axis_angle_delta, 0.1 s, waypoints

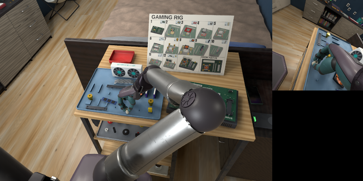R 391 92 42, -17 1 -98, 5 100 0, 5, tips 15 36 124, 24 57 125, 6 56 125, -10 40 61, -21 40 55. Base. Camera -109 -193 774, 62 28 -73, 33 -94 -8

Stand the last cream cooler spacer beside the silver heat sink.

position: 0.0 -0.1 0.4; gripper: 0.0; thumb: 0.0 0.6 -0.2; index: -0.1 -0.4 -0.1; middle: 0.0 -0.4 -0.2; ring: 0.0 0.0 -0.1; little: 0.0 0.0 -0.1
base: 0.0 0.0 0.0
